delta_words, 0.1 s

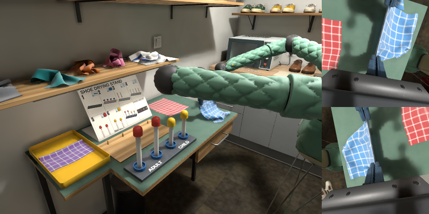R 360 543 1345, -28 90 -32, -75 0 67, 2. L 261 541 1238, 14 98 15, 75 0 -66, 3. Base. Camera 645, 0 42 91, 100 0 0

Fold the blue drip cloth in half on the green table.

R left 14 down 17 away 12 tipaway 0 close 2 L left 14 down 17 away 12 tipaway 0 open 2 B500500500
